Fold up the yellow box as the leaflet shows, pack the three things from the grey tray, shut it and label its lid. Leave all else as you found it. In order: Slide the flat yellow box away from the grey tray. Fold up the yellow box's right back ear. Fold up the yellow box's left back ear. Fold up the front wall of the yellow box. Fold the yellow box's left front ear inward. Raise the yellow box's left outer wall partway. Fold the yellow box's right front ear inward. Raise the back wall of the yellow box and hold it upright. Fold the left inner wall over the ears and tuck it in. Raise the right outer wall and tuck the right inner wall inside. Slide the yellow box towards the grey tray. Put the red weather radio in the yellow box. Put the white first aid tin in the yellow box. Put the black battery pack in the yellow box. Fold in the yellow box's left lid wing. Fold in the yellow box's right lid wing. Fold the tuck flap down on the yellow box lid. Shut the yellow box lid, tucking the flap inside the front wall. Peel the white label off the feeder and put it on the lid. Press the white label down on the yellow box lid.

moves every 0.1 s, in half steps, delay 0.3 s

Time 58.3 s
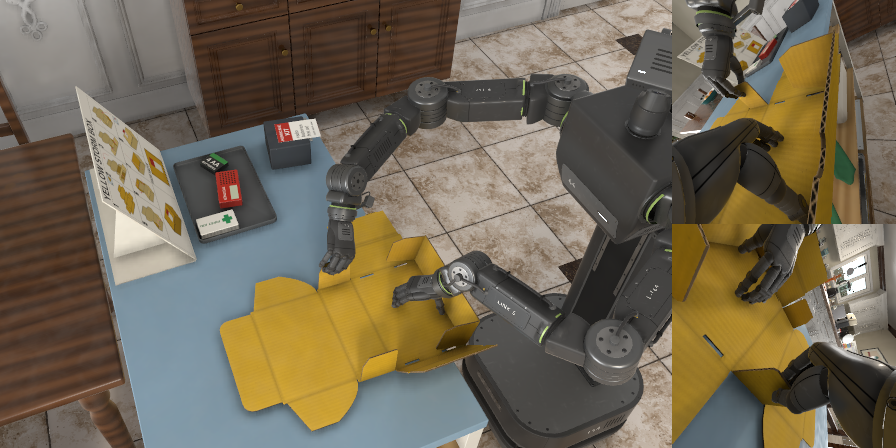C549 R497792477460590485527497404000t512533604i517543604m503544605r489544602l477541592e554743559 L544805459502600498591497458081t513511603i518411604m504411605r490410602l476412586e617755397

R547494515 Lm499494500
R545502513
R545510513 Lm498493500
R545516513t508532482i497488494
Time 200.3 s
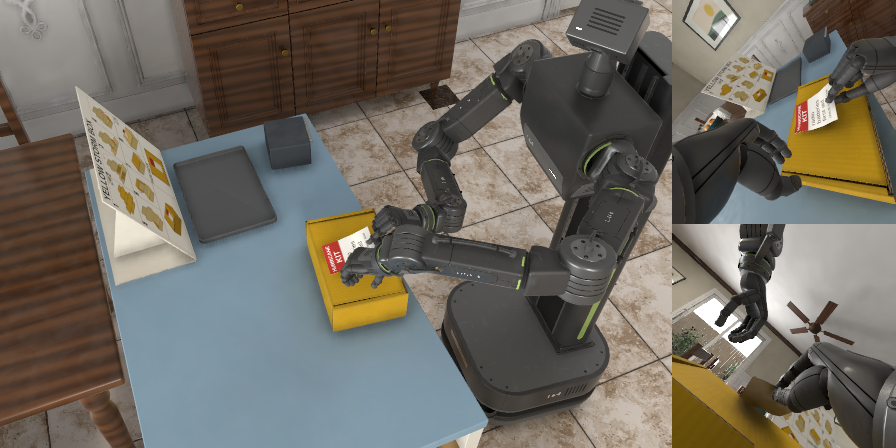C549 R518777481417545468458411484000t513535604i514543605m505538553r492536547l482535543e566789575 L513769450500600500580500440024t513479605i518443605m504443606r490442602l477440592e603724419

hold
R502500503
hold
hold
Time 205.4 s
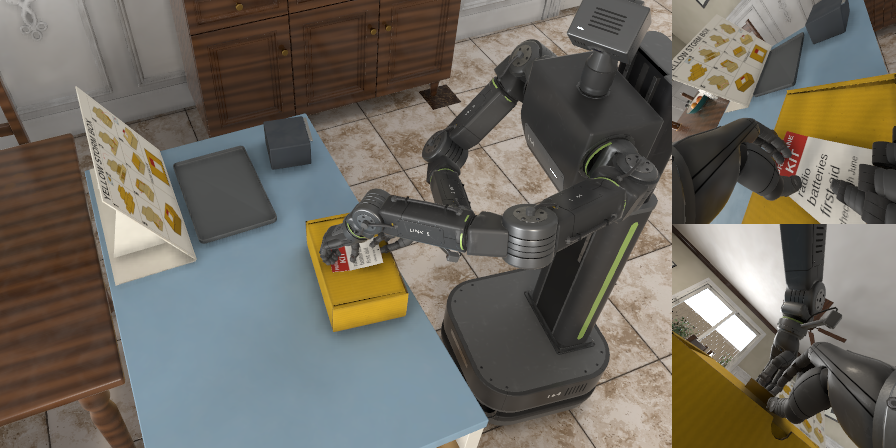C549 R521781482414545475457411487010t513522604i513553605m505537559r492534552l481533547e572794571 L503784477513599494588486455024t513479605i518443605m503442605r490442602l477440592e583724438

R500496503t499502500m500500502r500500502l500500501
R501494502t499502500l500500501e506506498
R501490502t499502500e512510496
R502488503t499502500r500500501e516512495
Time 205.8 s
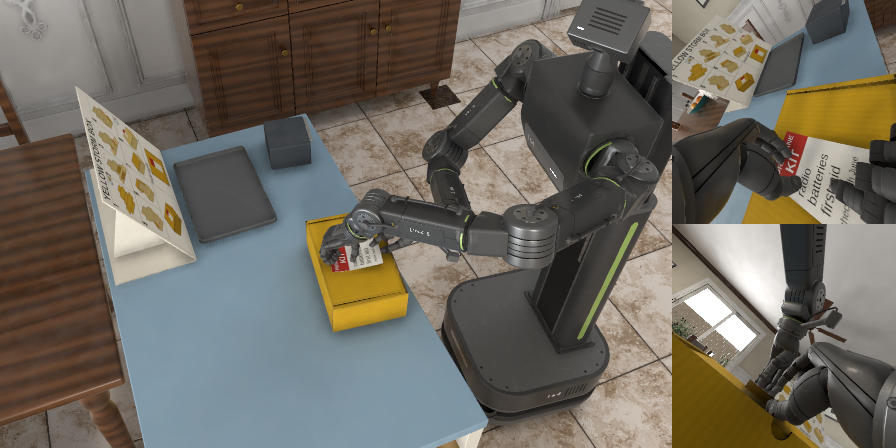C549 R521781482414545475457411487012t513521604i513553605m506537561r492534554l482533549e572794571 L503784477513599494588486455025t513479605i518443606m503442605r490442602l477440592e584724438

R509488505t499502500e514512499 Li500491501
R521490514e519516505
R529492518t500502500e529524508
R534490521e533526510
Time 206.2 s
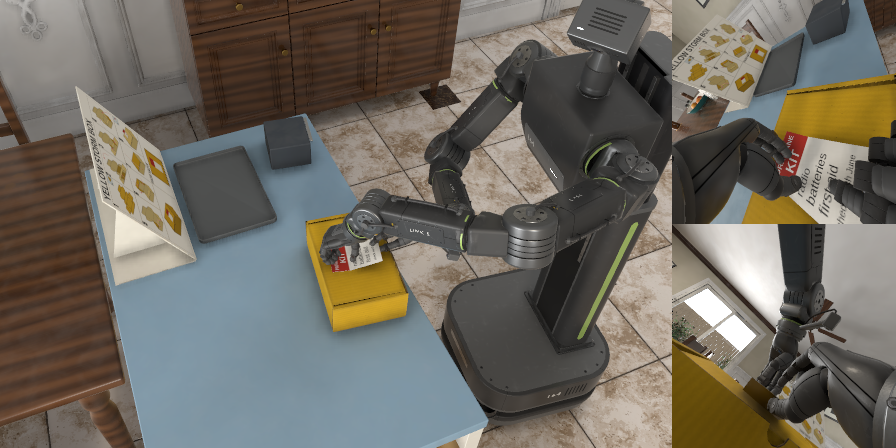C549 R521779482414545475457411487009t512523604i513553605m506537562r492534555l482533550e573795571 L503784477513599494588486455024t513479605i518443606m503442605r490442602l477440592e584724438

R524490537501494494500 Lm501498501
R501486563505484486500 Li501490501
R470486582507476479500
R440488589509476475500e456470610 Lm500498501
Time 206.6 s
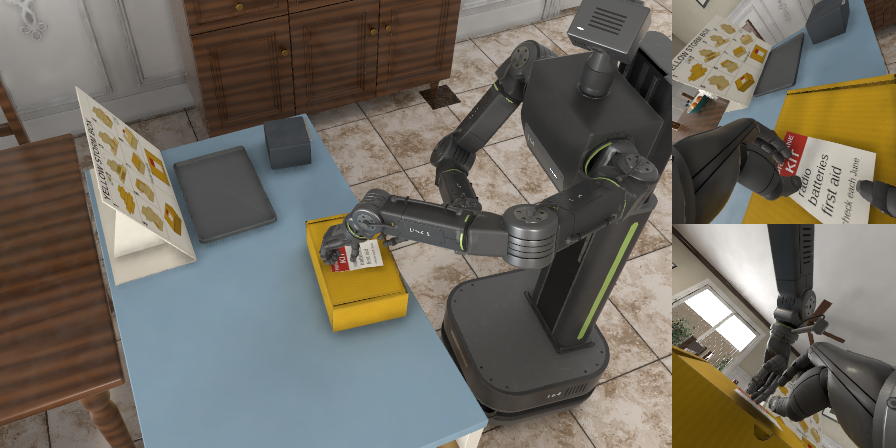C549 R526778484415545475456411487007t512525604i513553605m506537562r492534555l482533550e578799572 L503784477513599494588486455025t513479605i518443605m503442605r490442602l477440592e584724438

R417496579510480477500e449456598 Li500491501
R402504563508484478500e448448576
R412514543507490482500
R444524523
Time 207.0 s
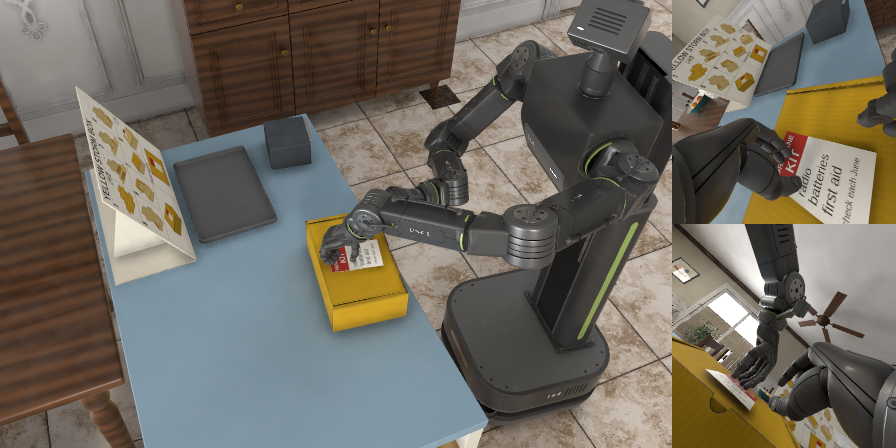C549 R521776497424556467449417477007t512525604i513553605m506537562r492534555l482533550e575798586 L503784477513599493588486455025t513479605i518443605m504442605r490442602l477440592e583724438

R477532510 Li500490501
R497536502502500499500
R501530502
R501518502
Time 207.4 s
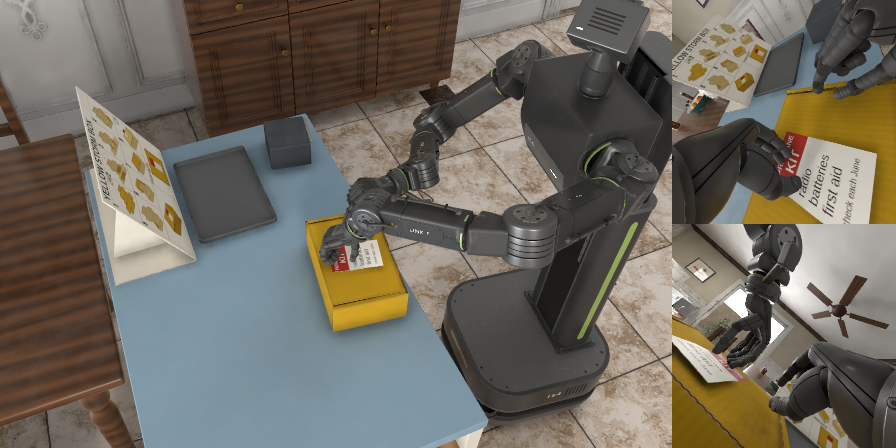C549 R508780503432564465443423471007t512525604i513553605m506537562r492534555l482533550e569792597 L503784477513599493588485455024t513479605i518443605m504442605r490442602l477440592e584724438

Rt500497501 Lm499498501
Rt500495501
Rt500494502
Rt500492502
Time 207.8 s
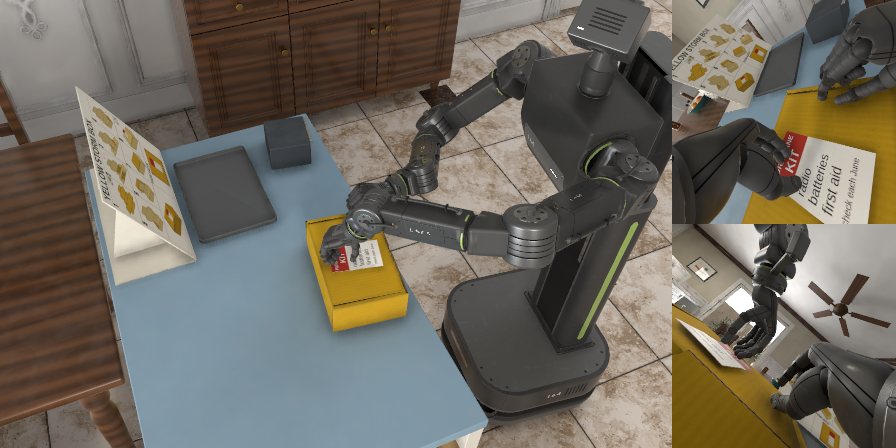C549 R508783504432564465443423471003t512529603i513553605m506537562r492534555l482533550e570793597 L503784477513599493588486455025t513479605i517442605m504442605r490442602l477440592e584724438

Rt500491502 L501508502500498497500
Rt500490502 L504500502503486498500
Rt500489502 L507492502506472498500i501492502m500499501
Rt500488502 L512484503509462498500e512470493
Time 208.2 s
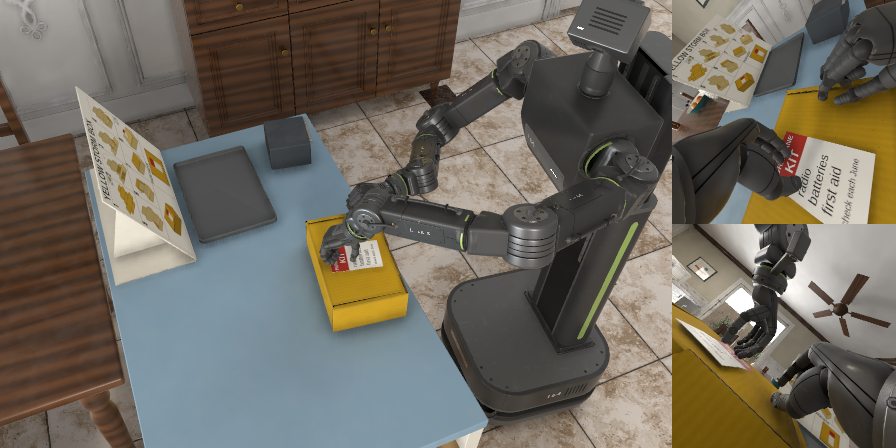C549 R508783504432564465443423471002t513530604i513553605m506537562r492534555l482533550e570793597 L503784478513599493588486455025t513479605i517442605m503442605r490442602l477440592e583724438

Rt500487502 L522478503510458497500i501497501m501501500e518458491
R500506500t500487502 L548474506509460498500i500504499e530452480
Rt500486502 L576478510509464498500i500508499m500501499e543452467
Rt500485502 L603486512506476498500i499507499m500501499
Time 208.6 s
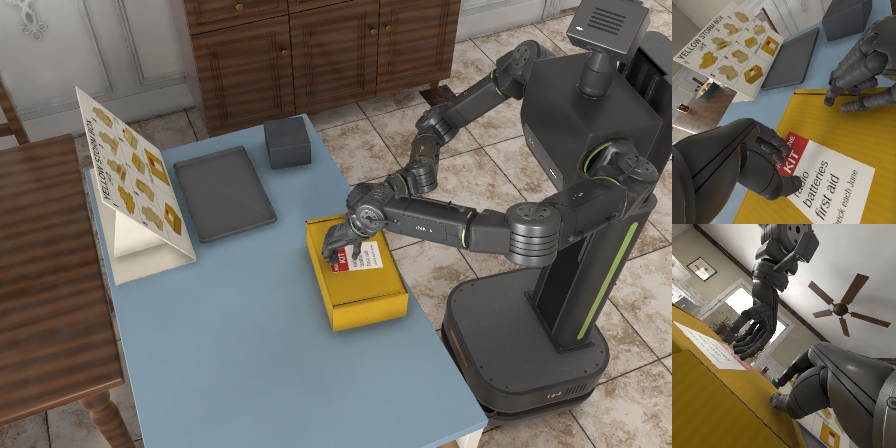C549 R508783504432564465443424471003t513529604i513553605m506537562r492534555l482533550e570793597 L504782478514599499594486469030t513479605i518434607m503441606r490442602l477440592e584722438

L611496513
Rt499484502 L585510508i500502499
Rt499483503 L548522503
Rt499483503 L517532499
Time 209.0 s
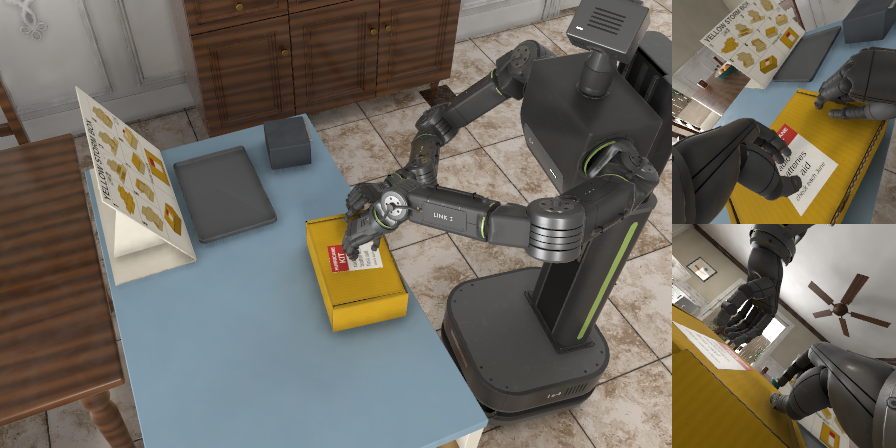C549 R508783504432564465443423471004t513529603i513553605m506537562r492534555l482533550e570793597 L517779480514599507598487487025t513480605i518441606m503442605r490442602l477440592e591714433

Rt500482503 L504534499
Rt500481502 L502524499
L496512498
Rt499480502 L472504494e485502514
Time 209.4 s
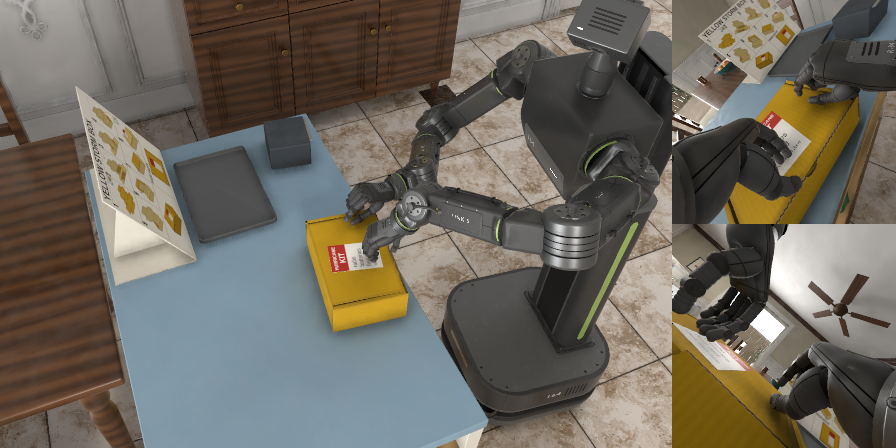C549 R508783504432564465443423471004t513528604i513553605m506537562r492534555l482533550e570793597 L525783481515599507598486488025t513480605i518443605m503442605r490442602l477440592e597713428

Rt499480502 L445502487
Rt499479502 L424500483m500497502
L415500482i500498501
Rt499478502 L414500480m499496502
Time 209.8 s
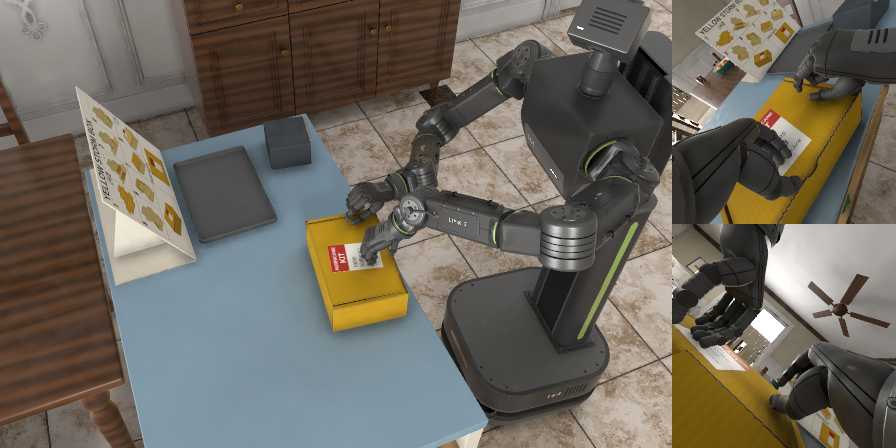C549 R508783504432564465443423471004t513528604i513553605m506537562r492534555l482533550e570793597 L523784480515599507598486488023t513480605i518444605m504445604r490443602l477440592e595714428

Rt499477502 L416500486i499497501m499495502
L433502521m499494502e455518553
Rt499476502 L460502556m500494502
L505504565m500493502
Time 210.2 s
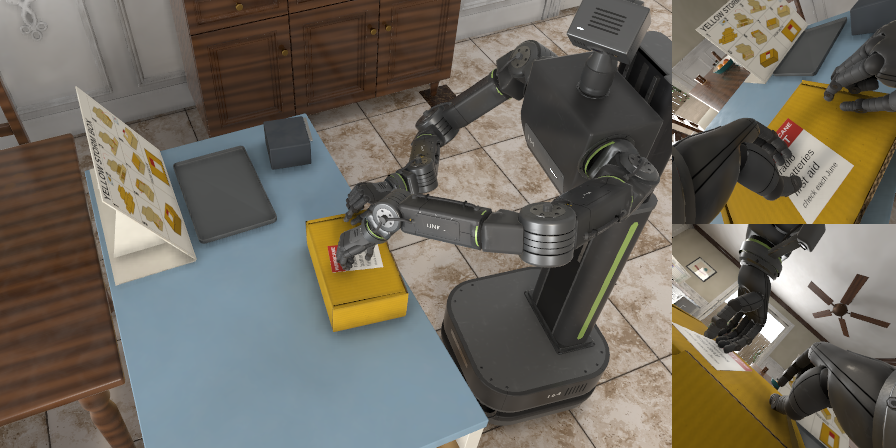C549 R508783504432564465443423471005t513528604i513553605m506537562r492534555l482533550e570793597 L509784477516599507598485488023t513479605i518444605m503445605r490442602l477440592e589718434

Rt499476502 L546506550i501497501
Rt499475502 L574506531i501497500
L587508521500500500500m501496502e534468469
Rt498475501 L590508519i500501500e532468473
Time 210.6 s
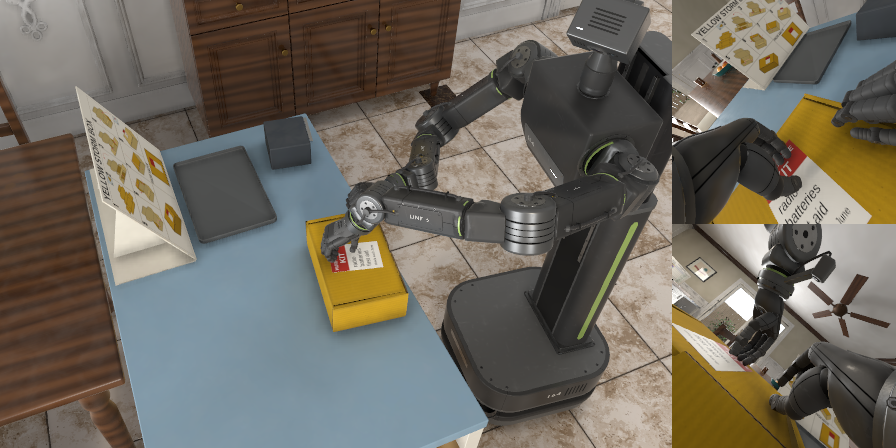C549 R508783504432564465443423471005t513527604i513553605m506537562r492534555l482533550e570793597 L503784484515599507598486488025t513479605i517442606m503443605r490442602l477440592e583719441

Rt498474501 L586508520i500502500m501499502
L562508515
Rt498474500 Lm500501501
Rt498473500
